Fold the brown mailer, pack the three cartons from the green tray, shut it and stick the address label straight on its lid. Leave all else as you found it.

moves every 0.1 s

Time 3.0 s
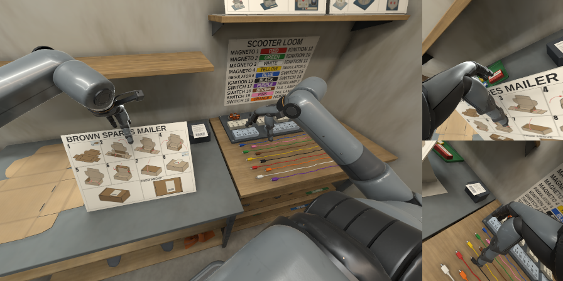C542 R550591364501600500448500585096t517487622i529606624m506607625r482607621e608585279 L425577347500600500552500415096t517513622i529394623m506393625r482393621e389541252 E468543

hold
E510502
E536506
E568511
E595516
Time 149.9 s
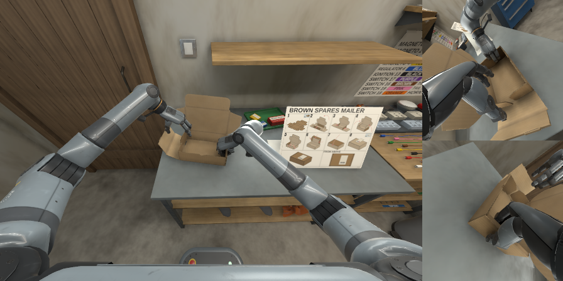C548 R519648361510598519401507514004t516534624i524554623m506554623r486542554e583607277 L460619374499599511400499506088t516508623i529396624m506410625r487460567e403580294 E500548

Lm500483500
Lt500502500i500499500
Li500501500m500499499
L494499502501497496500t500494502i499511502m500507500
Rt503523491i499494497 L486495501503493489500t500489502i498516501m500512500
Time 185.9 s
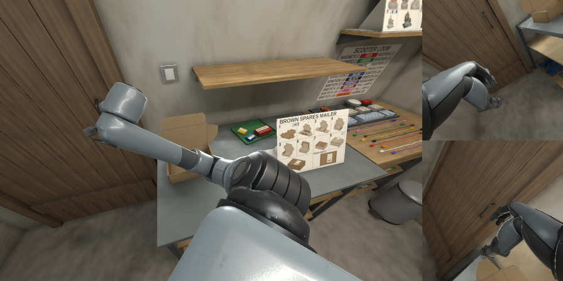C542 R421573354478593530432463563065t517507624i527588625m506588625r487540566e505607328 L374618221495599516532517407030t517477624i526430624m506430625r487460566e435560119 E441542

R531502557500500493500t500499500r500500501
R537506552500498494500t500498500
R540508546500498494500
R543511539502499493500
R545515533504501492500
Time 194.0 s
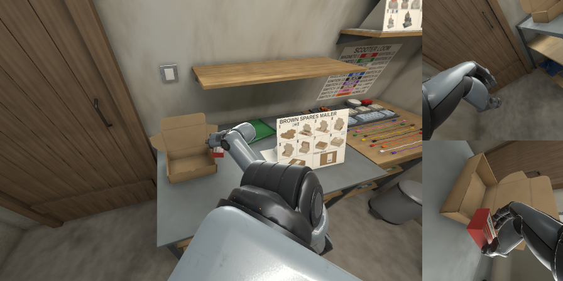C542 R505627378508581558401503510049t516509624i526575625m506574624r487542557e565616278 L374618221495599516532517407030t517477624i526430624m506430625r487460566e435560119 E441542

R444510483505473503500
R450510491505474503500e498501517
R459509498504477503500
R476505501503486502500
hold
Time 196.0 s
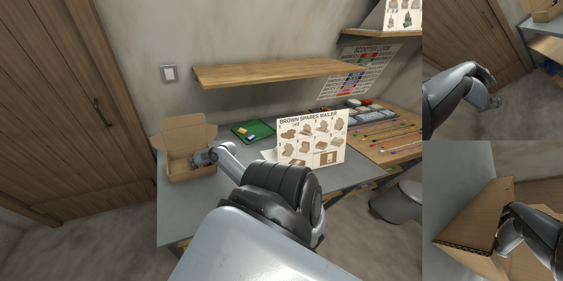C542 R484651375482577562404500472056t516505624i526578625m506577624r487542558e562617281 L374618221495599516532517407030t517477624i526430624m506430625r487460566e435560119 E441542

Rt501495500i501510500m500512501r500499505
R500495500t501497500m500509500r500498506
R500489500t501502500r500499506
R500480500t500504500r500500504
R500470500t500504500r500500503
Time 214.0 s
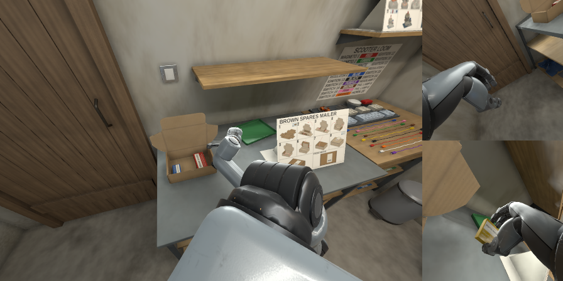C542 R526626387521588543525453585050t516512624i526579625m506579625r487542557e562617275 L374618221495599516532517407030t517477624i526430624m506430625r487460566e435560119 E441542

R445502469493490496500e489506502
R444503472491489496500t502514498r500501499e485508509
R443504475490488496500e481510515
R441505479489487497500e475511520
R441506482487487497500e470511524
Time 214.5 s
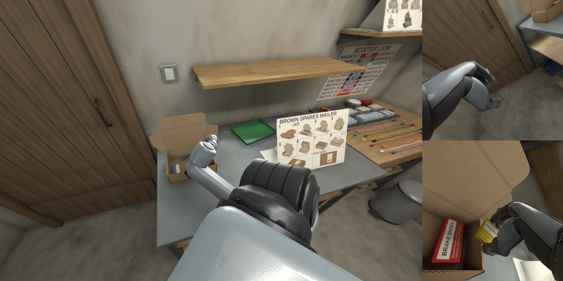C542 R496628373519593532503467594050t517512623i526579625m506579625r486543556e553622280 L374618221494599516532517407030t517477624i526430624m506430625r487460566e435560119 E441542

R441507485485485497500
R442508488483484498500
R447509493482483499500
R455509497482483499500
R472506499487488500500
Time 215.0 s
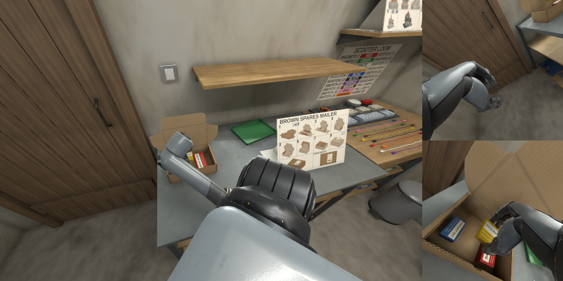C542 R469633368517598507474498597050t517512623i526579625m506579625r486543556e534626294 L374618221495599516532517407030t517477624i526430624m506430625r487460566e435560119 E441542

hold
hold
R501499500
R500501500
R500513501
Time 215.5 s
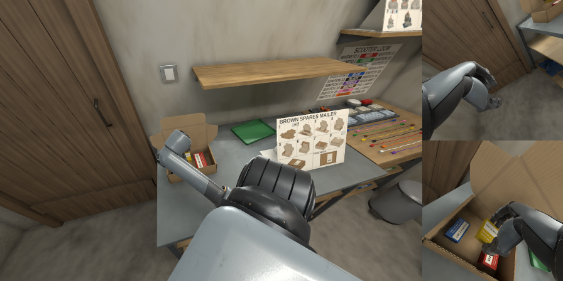C542 R467634368516599505472500596050t517512623i526579625m506579625r486543556e531626295 L374618221495599516532517407030t517477624i526430624m506430625r487460566e435560119 E441542

R500528501500501500500
R500535501
R500534500e510500492
R500528500
R500521500t501512499i500494499m500495498
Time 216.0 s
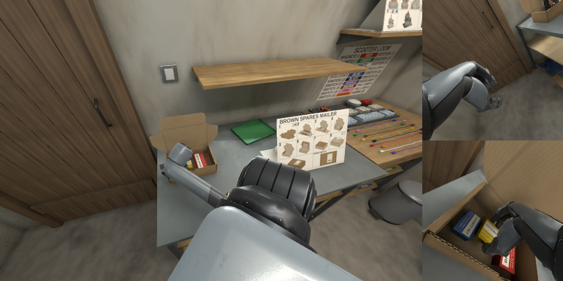C542 R468651368517598504473500596050t517512623i526579625m506579625r486543556e535626291 L374618221495599516532517407030t517477624i526430624m506430625r487460566e435560119 E441542

R500514500t500505500i500498500m500498500
R501510499t500499500i500501500m500501500
Rt500499500i500501500
R500501500t500499500i500502500m500502500
Rt500498500i500502500m500502500
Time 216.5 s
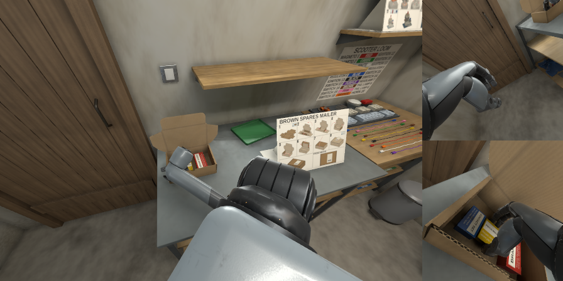C542 R468654368517599505473500596055t517509623i527581625m506581625r486543556e536626290 L374618221495599516532517407030t517477624i526430624m506430625r487460566e434560119 E441542

Rt500496500i500505500m500505500
Rt500495500i501508500m500506500r500499504
R500499500t500498500i501509500r500499505
R500493500i501507500r500499505
R500485501i500502500r500499505
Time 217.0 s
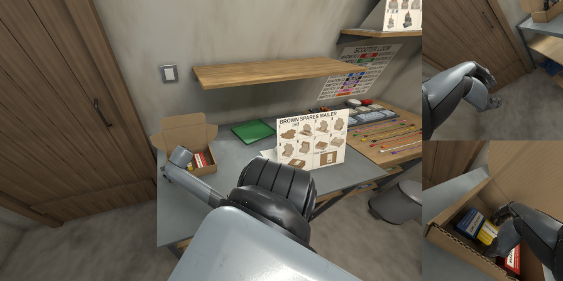C542 R468652368517599505473500596066t516506623i528590625m506587625r487542562e536626290 L374618221495599516532517407030t517477624i526430624m506430625r487460566e435560119 E441542

R500473501i500498500r500499505
R501465500i500497500r500499504
R501460499
R500459499502500500500t500504500i500497500m500497500
R497456496510500502500t500510500i499492500m500491500e500499509
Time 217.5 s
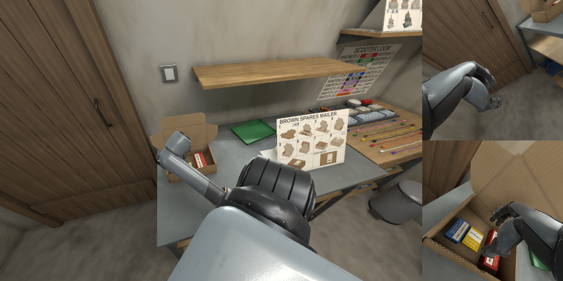C542 R467632368516598508473497596061t516508623i527586625m506585625r487541566e532626294 L374618221495599516532517407030t517477624i526430624m506430625r487460566e435560119 E441542

R494453492518500505500t500513500i499488500m500488500
R489451490519499506500t500512500i499488500m500488500
R484450490517499505500t500509500i499493500m500495500
R482449494513499505500t500502500i500495500m500495500
R484448500509498505500t500502500i500496500
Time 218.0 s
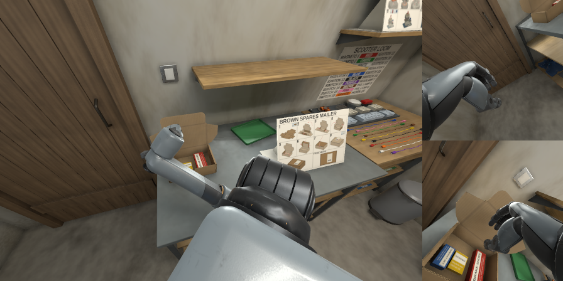C542 R460605365506593537473466590034t516521623i526572625m506572625r487541566e529625299 L374618221495599516532517407030t517477624i526430624m506430625r487460566e435560119 E441542

R491448509506498505500t501500500i500499500m500499500e474492527
R498450517503498505500t501505499i500497499m500497499r500500499e474489529
R507453525500498505500t500501500i500499500m500499500r500499500e475487528
R514459531498498505500t500504499i500497499m500497499r500500499e479487526
R520471535497499505500t500498500i500501500m500501500r500500501
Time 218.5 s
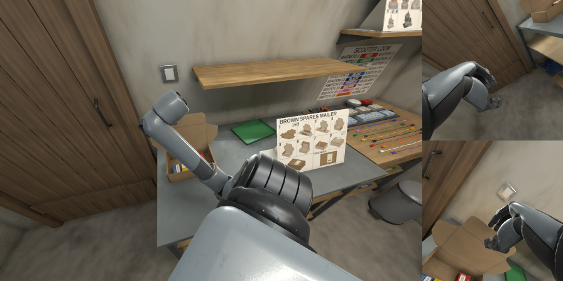C542 R462580377496592538474462589027t517525623i525568624m506569624r487540566e516619313 L374618221495599516532517407030t517477624i526430624m506430625r487460566e435560119 E441542

R523481534496499505500t500499500
R522490530497499504500t500499501
R519496523498500502500
R511500512499500501500
hold
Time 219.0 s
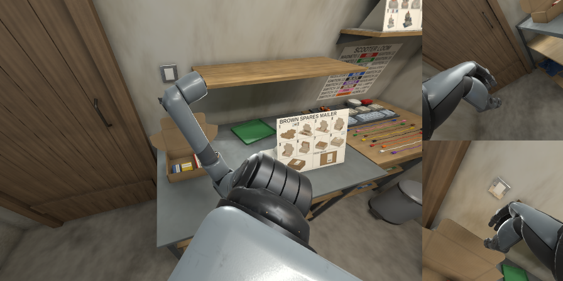C542 R470577389490594533475465590030t517524624i526570624m506570624r487540567e514616319 L374618221495599516532517407030t517477624i526430624m506430625r487460566e434560119 E441542

hold
hold
R500500500
R499500500 B500500499
L500500501 B500500498
R498500500 L500500502 B500500497
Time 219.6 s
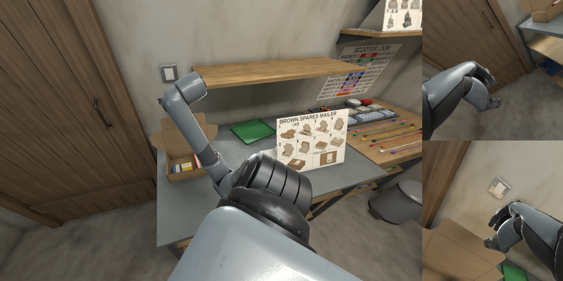C542 R470577389491594534475465590030t517524624i526570624m506570624r487540567e514616319 L374618221495599516532517407030t517477624i526430624m506430625r487460566e434560119 E441542

R498500500 L500500502500501500500 B500500495
R497500499 L500500503 B500500493
R496500499500499500500 L500500504 B500500492
R495500499 L500500503 B500500491
R492500498500498500500 L500499502 B500500491
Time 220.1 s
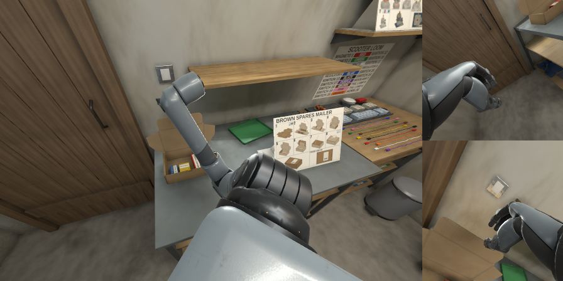C542 R468577389490594534474465590030t517524624i526570624m506570624r487540567e513616319 L374618223495599516531517406030t517477624i526430624m506430625r487460566e433560119 E441542

R490500497 L500500502500501500500 B500500490
R489500497500498500500 L500500502 B500500489
R489500497500498500500 L500500502 B500500487
R488500496500498500500 L500500503 B500500486
R487500496500498500500 L501499503500501500500 B500500485
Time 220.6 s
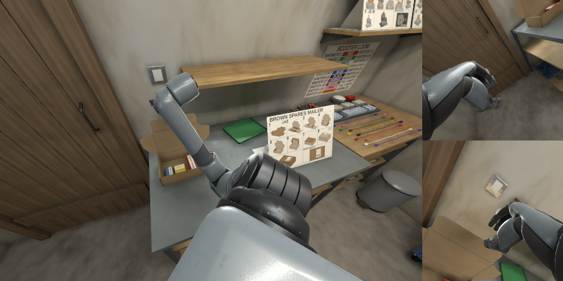C542 R462577387489594533471465589030t517524624i526570624m506570624r487540567e511615319 L374618224495599516530517406030t517477624i526430624m506430625r487460566e432560120 E441542

R486500496500497500500 L500499503 B500500484
R484500495500497500500 L500500502 B500500483
R483500494500497500500 L500500502 B500500482
R482500493500496500500 L500500502 B500500482
R481499493500496501500 L500500502500501500500 B500500481
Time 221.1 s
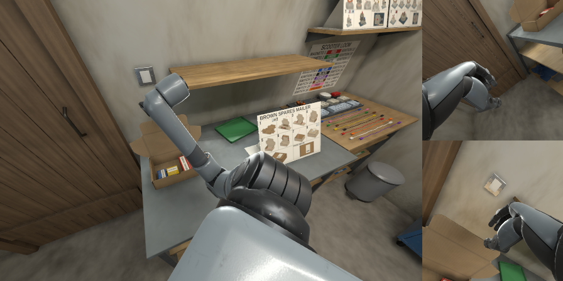C542 R453577384488594533465465587030t517524624i526570624m506570624r487540567e507614319 L374618225495599516529517406030t517477624i526430624m506430625r487460566e431559121 E441542

R480499493500496501500 L500500502 B500500480
R480500493500497500500 L500500502 B500500479
R479500492500496500500 L500500502 B500500478
R478500491500496500500 B500500477
R478500489499496500500 L501500501e501506500 B500500477
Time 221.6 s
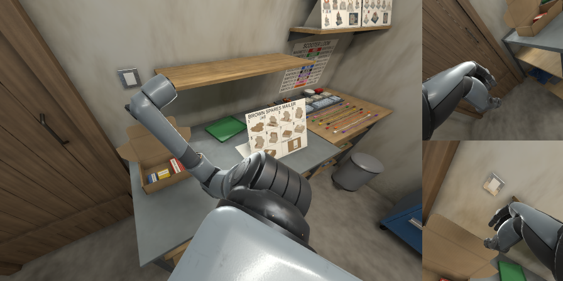C542 R442577380485594532460465584030t517524624i526570624m506570624r487540567e503613319 L374618226495599516529516406030t517477624i526430624m506430625r487460566e430559121 E441542

R477500489499495500500 L501500501e501506500 B500500477
R476500488500495500500 Le500501500 B500500477
R476500488500495500500 L500500501500501500500 B500500476
R476499488500495501500e492497500 B500500475
R476499487500495501500e492497500 L500500501 B500500475
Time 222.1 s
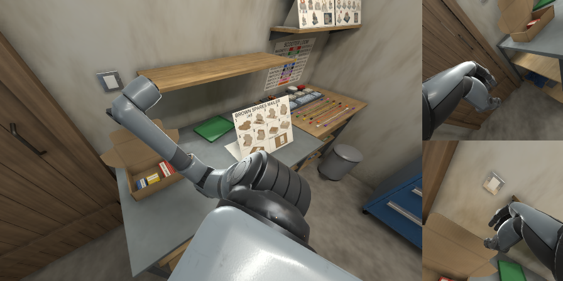C542 R429577373482594530452465581030t517524624i526570624m506570624r487540567e497612318 L374618227495599516528517405030t517477624i526430624m506430625r487460566e430560122 E441542

R477500486500496500500 B500500475
R476500485500495500500 L500499501 B500500475
R475500484500495500500 B500500475
R476500484500495500500 B500500475
R476500484500495500500 B500500475
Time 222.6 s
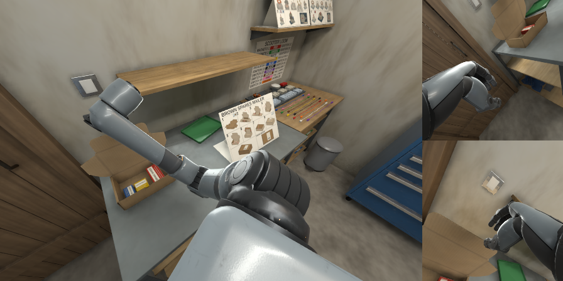C542 R415577365480594528445465576030t517524624i526570624m506570624r487540567e491610317 L374618227495599516528517405030t517477624i526430624m506430625r487460566e429560122 E441542

R476499483500495501500 B500500475
R477499483500495501500 B500500475
R478500483500495500500 B500500475
R478500482500495500500 B500500476
R478500482500495500500 L500500499 B500500476
